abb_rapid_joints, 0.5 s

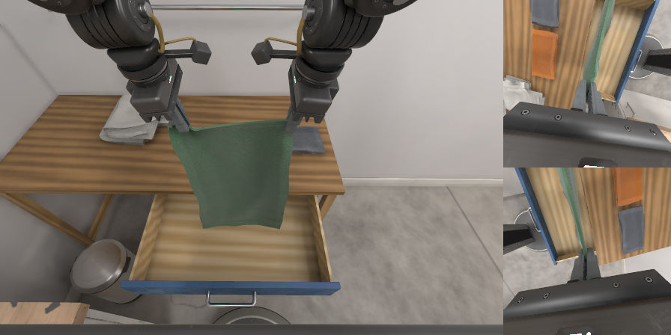R joints 128 18 -107 116 -62 19 101, 475 -78 1211, 17 14 -98, 99 -1 17, 3. L joints 124 28 -101 119 -71 18 93, 477 138 1212, 17 -14 -98, -99 1 -17, 6. Torso joints 831. Base. Head 0 52. Camera 125 0 1519, 61 0 -79, 0 -100 0
T_ROB_R: MoveAbsJ [128.0,17.6,-107.2,115.8,-62.3,19.4,100.8], vmax, fine, tool0;
T_ROB_R: g_MoveTo 2.7;
T_ROB_L: MoveAbsJ [123.9,27.7,-101.2,119.4,-71.0,18.2,93.4], vmax, fine, tool0;
T_ROB_L: g_MoveTo 6.2;
Set_torso [830.7];
Set_base [0.0,0.0,0.0];
Set_head [0.0,52.1];

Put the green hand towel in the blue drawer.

T_ROB_R: MoveAbsJ [126.6,17.3,-108.5,112.7,-62.3,18.9,97.6], vmax, fine, tool0;
T_ROB_R: g_MoveTo 0.0;
T_ROB_L: MoveAbsJ [122.8,27.2,-102.2,115.6,-71.2,17.9,89.9], vmax, fine, tool0;
T_ROB_L: g_MoveTo 4.5;
Set_base [0.1,0.0,0.0];
